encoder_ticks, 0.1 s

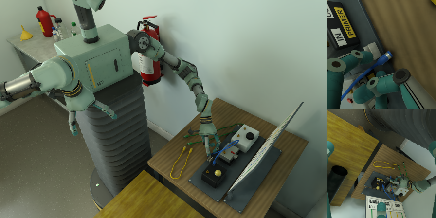R joints 124 51 -92 118 -83 113 111, 338 -185 1277, -15 22 -96, -20 95 25, 142, tips 0 -82 147, 71 41 147, -71 41 147. L joints 12 46 -29 101 63 -57 46, 510 281 832, 55 -33 -77, -83 -16 -53, 34, tips 0 -29 102, 20 -12 147, -20 -12 146. Torso joints 470. Base. Camera 1003 -361 1890, -58 43 -69, 63 78 -4
3462,2628,1001,3386,1098,3328,3316,142,0,-82,147,71,41,147,-71,41,147,2187,2569,1719,3197,2769,1396,2572,34,0,-29,102,20,-12,147,-20,-12,146,470,0,0,2048

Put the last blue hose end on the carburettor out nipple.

3461,2628,1001,3386,1098,3328,3316,142,0,-82,147,71,41,147,-71,41,147,2189,2565,1717,3193,2766,1397,2570,34,0,-29,102,20,-11,146,-20,-12,146,470,0,0,2048
